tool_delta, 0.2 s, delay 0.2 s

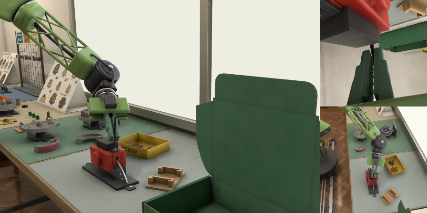R -128 280 858, 24 61 -75, 93 8 36, 5. Base. Camera 395, 0 21 98, 100 2 0

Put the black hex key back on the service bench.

R493498492497500505495 B500500500
